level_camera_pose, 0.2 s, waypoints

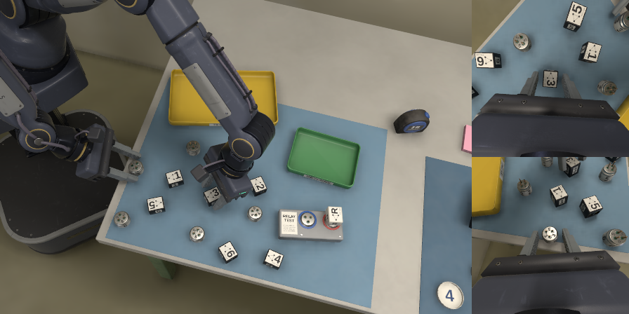R -188 847 375, 71 71 -1, -1 0 -100, 48. L -4 835 307, -31 94 -16, -46 0 89, 48. Camera 865, 5 90 43, 100 -6 0
R453712344571571499499500400048 L499709327469594484454500589048

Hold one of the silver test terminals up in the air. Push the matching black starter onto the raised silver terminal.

R453712344571571499499500400008 L499709327469594484454500589008
